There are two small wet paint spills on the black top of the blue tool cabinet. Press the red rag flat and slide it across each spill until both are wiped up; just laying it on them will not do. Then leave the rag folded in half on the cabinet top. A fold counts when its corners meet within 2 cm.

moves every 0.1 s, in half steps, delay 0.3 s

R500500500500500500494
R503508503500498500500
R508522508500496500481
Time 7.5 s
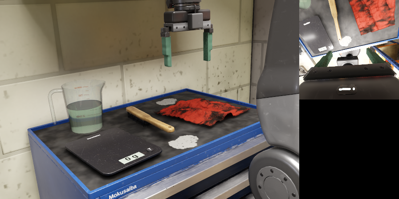C517 R522534443500600500590500544110e552458356

R519540516500492500500
R525556522500488500476
R530570527500484500500
R533580530500482500487
R534580532500482500500
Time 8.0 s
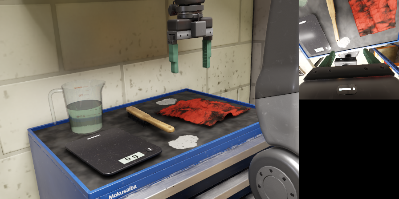C517 R525540445500600500588500548080e551458359

R531572531502484499494
R525558522502488499500
R519542516500490500500
R511524509500494500500
R505508503
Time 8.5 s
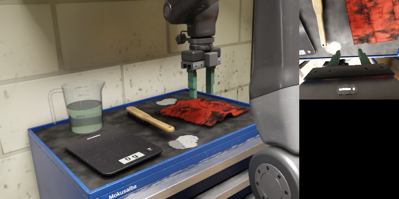C517 R534561454500600500579500561056e547460371

hold
hold
hold
hold
hold
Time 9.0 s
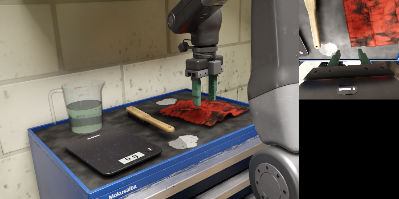C517 R536566456500600500577500564056e546461376

R499498498
hold
hold
R502500499500500500497
R508510506
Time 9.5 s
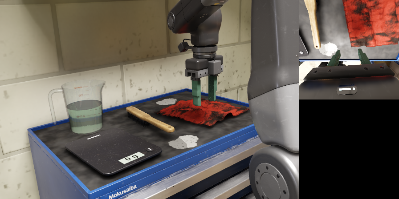C517 R536566456500600500577500564056e546461376

R517522516
R528534527
R534544532500500500497
R528550527
R520552519
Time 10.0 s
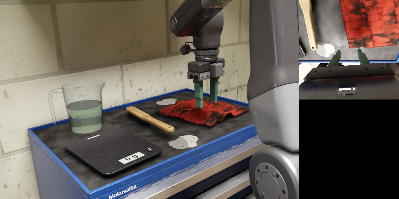C517 R538569458500600500577500564053e545461379

R513546509
R507536504
R502528499
R499520498
R499510498
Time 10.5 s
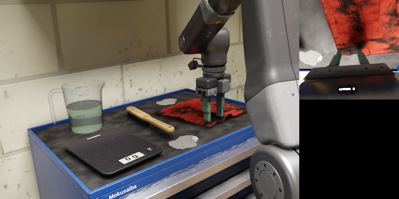C517 R544582464500600499577501564050e545465391

hold
hold
R499504496500500500490
R497502497500500500490
R496502495500500500490
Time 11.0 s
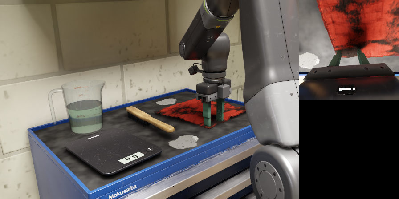C517 R544585464500600500577500564050e544467394

R496502495500500500490
R496502495500500500490
R497502497500500500490
R497502497
R497502497500500500490
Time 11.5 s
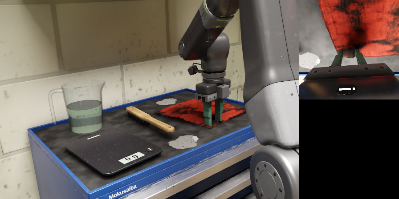C517 R544585464500600500577500564040e544466394

R496502495500500500490
R498502494500500500490
R499502496500500500490
R497498497500500500495
R496482493500500500495
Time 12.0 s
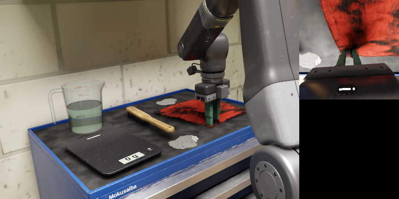C517 R543585463500600500577500564012e544466393

R497462488
R494450479
R490452465500502500500
R484470450500504500500
R482488441500506500500
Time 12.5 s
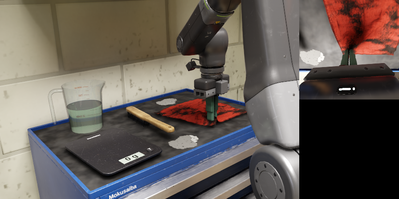C517 R542580462500600500577500564003e544465390

R481496437500506500500
R481498437500506500500
R479500437500506500500
R475500440498506501500
R466500445
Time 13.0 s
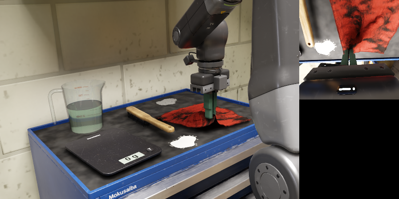C517 R538575447500600500579499561003e546461375

R457500450
R454500453
R454500455
R453502457501502502500
R451506459
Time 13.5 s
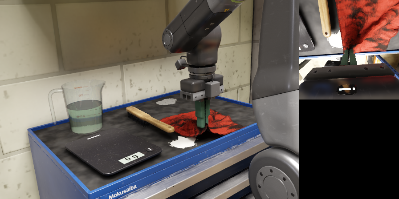C517 R529575432501600500581500558003e548459363

R455506465
R462504469
R480502481
hold
hold
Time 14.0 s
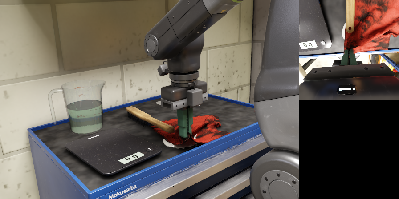C517 R516576421500600500582500558003e549458358

hold
R500500500
hold
hold
R501502502
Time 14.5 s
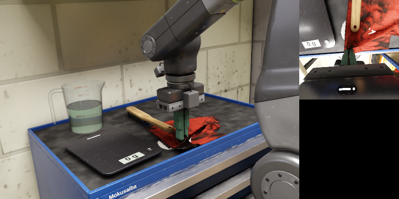C517 R515576420500600500582500558003e550458358

hold
hold
hold
hold
hold
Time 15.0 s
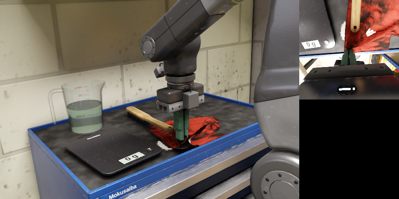C517 R514576420500600500582500558003e549458358

hold
hold
hold
hold
hold
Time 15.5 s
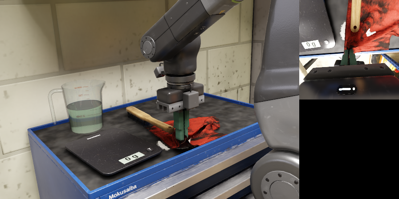C517 R514576420500600500582500558003e549458358

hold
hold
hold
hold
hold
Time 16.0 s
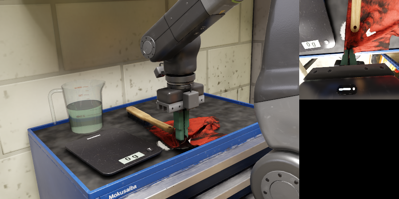C517 R514576420500600500582500558003e549458358

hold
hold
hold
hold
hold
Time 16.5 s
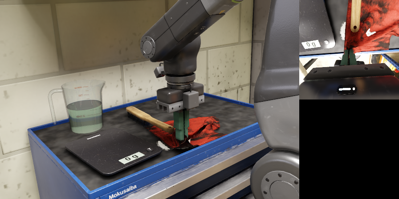C517 R514576420500600500582500558003e549458358

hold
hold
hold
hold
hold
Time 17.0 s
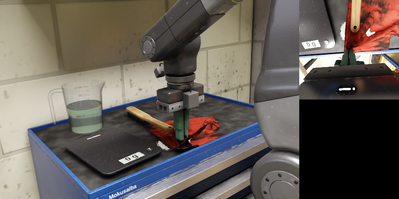C517 R514576420500600500582500558003e549458358

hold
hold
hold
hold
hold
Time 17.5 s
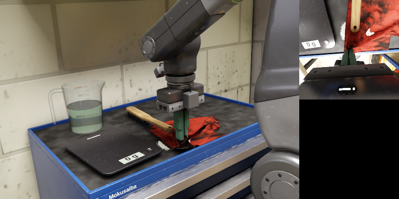C517 R514576420500600500582500558003e549458358

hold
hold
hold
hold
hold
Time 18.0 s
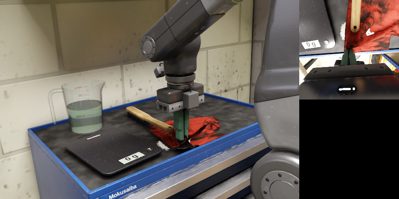C517 R514576420500600500582500558003e549458358

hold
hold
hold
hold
R499510498
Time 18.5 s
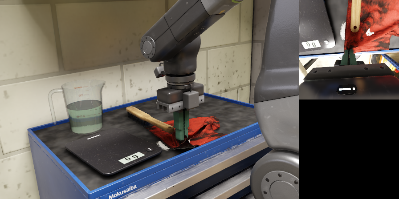C517 R514576420500600500582500558003e549458358

R498522499
R498528499
R498530499
R497530497
R499526498500500500517
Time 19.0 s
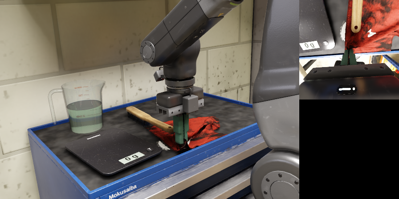C517 R514580420500600500582500558003e548458359

R502514499
R507504502500500500537
R512506507
R515506510500500500540
R517504510500500500540
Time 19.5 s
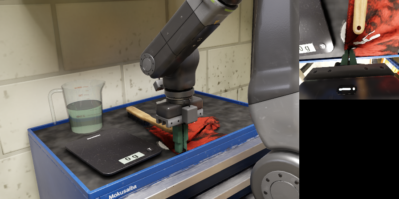C517 R514585420500600500582500558003e544459364

R517504510
R517504510
R517504510
R512504507
hold
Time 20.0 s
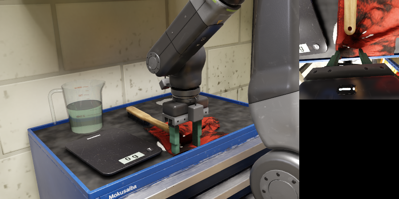C517 R518585422499600500582501558060e544459364

hold
hold
hold
R517506510499500498503
R526506518499500498504
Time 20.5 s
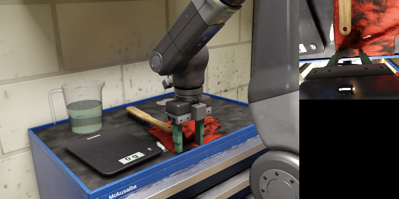C517 R519585423499600500582501558060e544459365

R510506506
R492506492
R502506499
R520506513
R518506512
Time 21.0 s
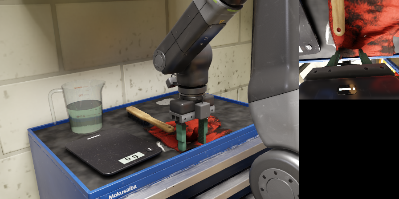C517 R521585425499600500582501558064e544459366

R505506503
R489506491
R479506483
R481506484
hold
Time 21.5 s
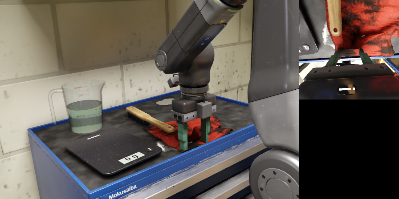C517 R523585426499600500582501558064e545459367

hold
hold
hold
hold
hold
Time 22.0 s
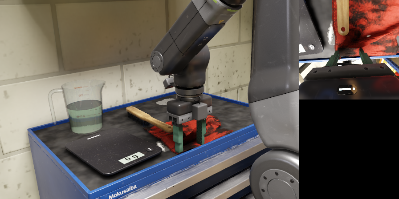C517 R520585424499600500582501558064e544459365

hold
R499486498499500498497
R498464501
R495450504502508499500
R494450502502520499506
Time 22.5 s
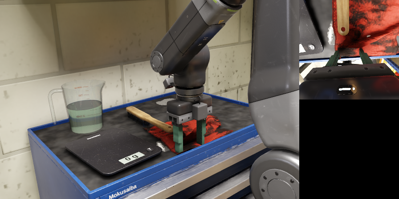C517 R520585424499600499582501558064e544459365

R492464502500528500500
R491480505500534500510
R491490505500536500500
R490494503500536500504
R490496503500536500500
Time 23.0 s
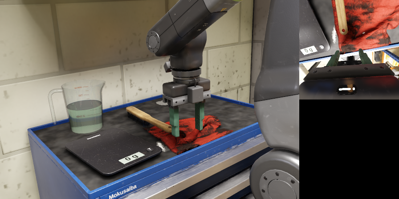C517 R518574424500600500590500544062e549458359

R491496505500536500504
R491496505500536500500
R491496505500536500504
R491498505500536500500
R491498505498536501503
